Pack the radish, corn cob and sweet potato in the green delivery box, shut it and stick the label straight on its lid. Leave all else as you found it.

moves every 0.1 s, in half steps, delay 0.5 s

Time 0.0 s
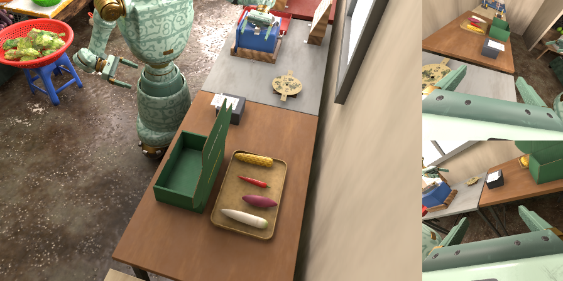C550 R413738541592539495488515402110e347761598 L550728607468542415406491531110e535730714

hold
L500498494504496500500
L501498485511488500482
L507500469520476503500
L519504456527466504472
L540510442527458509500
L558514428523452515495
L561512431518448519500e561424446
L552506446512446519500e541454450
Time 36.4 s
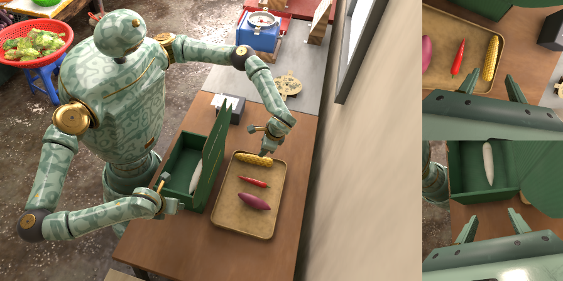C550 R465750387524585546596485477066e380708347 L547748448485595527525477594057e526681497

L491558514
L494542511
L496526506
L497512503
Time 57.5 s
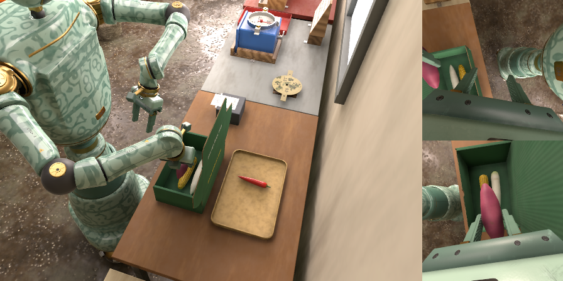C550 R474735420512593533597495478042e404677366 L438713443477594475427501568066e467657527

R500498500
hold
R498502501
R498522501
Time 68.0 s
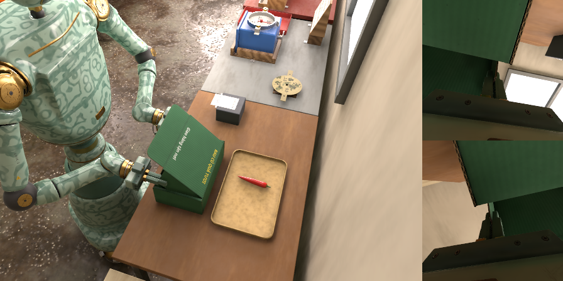C550 R459745407595509470530500596002e354720377 L482743467595509469531500595002e426720554

R481496505
R461496511
R444494517
R439492519498500501500e463496493
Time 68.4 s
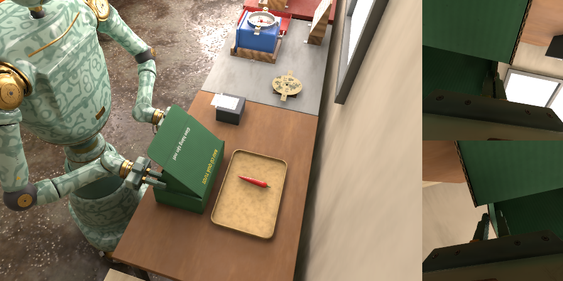C550 R459745406595510471529500596017e354720377 L482743467595509469531500595002e425720554

R455492507497490508500
R479492489495474515500
R504482481490456519500
R515470483485442521500
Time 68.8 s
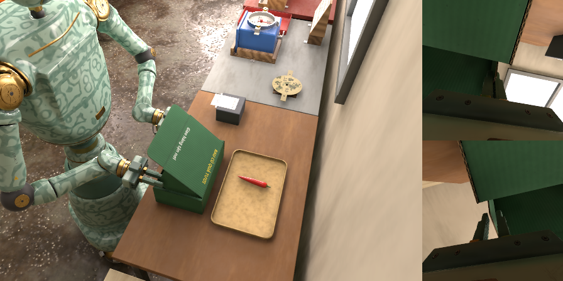C550 R455745408595511471530500596017e351720376 L482743467595509469531500595002e425720554

R515456483480432521500
R505446481479428517500
R496440474477426513500
R492438469478428509504
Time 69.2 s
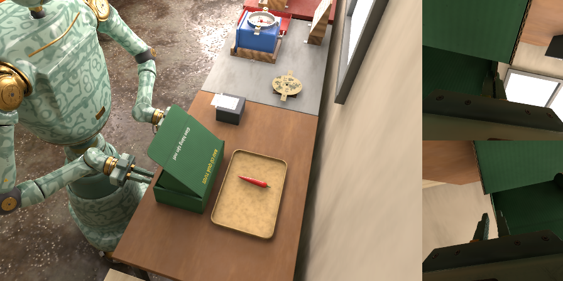C550 R446743409596516479521503598017e345714369 L482743468595509469531500595002e425720554

R491450478477430502500
R492464490481432495504
R496472500485432482500e509526507
R501472504491432467504e533542513
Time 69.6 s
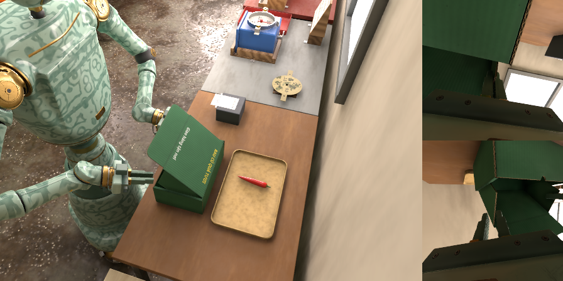C550 R448735405593529521474516595017e347690349 L482743468595509469531500595002e425720554

R507474502500434455500
R503482497504436449504
R497486493511444446500
R493486492522454446500
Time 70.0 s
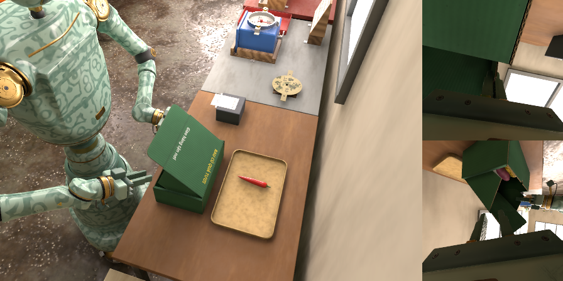C550 R446725401572538559431529566025e344677344 L482743468595509470531500595002e425720554

R494488500526466458500
R498490516523478472500
R499494520514490486500
hold
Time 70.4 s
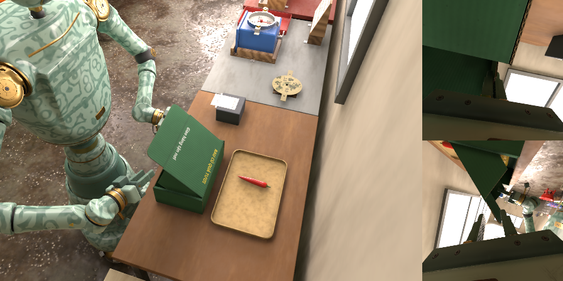C550 R447721400545522586420554528033e353687348 L482743468595509470531500595002e425720554

hold
R498500501500500500500
hold
hold
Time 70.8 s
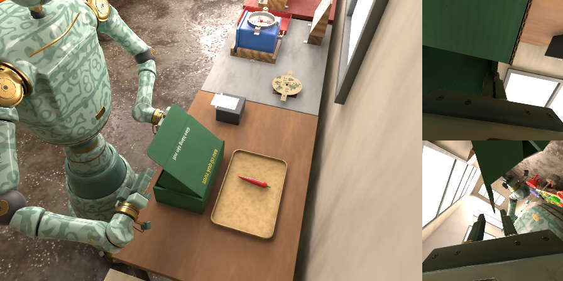C550 R446719400524496597435573519033e365696354 L482743468595509470531500595002e425720554

R502498510
R503496525500498500497
R507496540
R511496550500500500497
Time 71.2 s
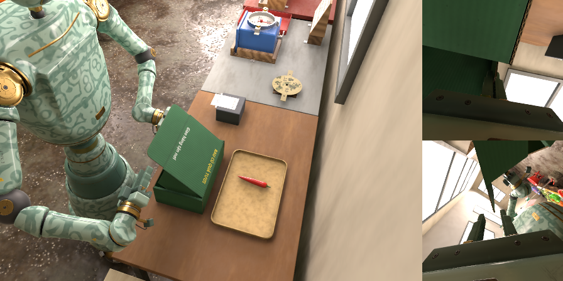C550 R446718401523493597436574521033e365697355 L482743468595509470531500595002e425720554

R511496545
R509498533
R505500519
R503500507500500500473 L503504501501498504515
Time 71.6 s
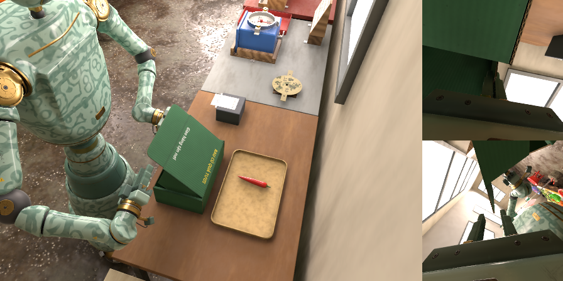C550 R446718404522493597436574520030e366698356 L482743468595509470531500595002e425720554

hold
R500500500
L501500502
hold
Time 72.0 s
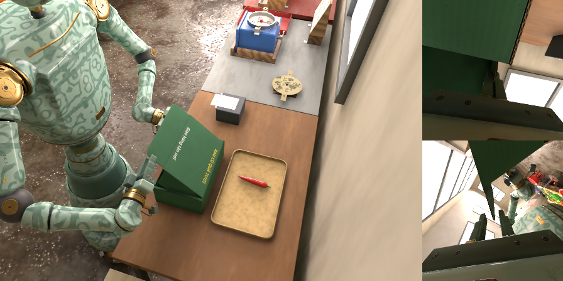C550 R448717413522493597436574520027e367700357 L482743468595509470531500595002e425720554

R496506501496500489500 L483498507
R493514503488500470500 L460494513
R489524504483500451500 L448488533505506502500
R487532505480500437500 L454484554514514508503e502468577
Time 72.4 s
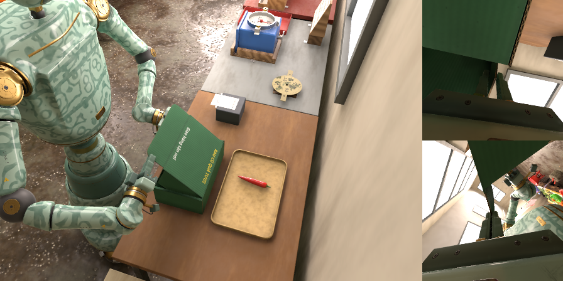C550 R449717414522493597436574520002e367700358 L482743468595510470530500595017e425720554

R491536504476502428500 L490480557523524515500e533436590
R495540498472504423500 L534474553533532519504e561406590
R498544488471504421500 L565474535540536521500e575392567
R498544479471502419500 L582476518547534521500e579392538
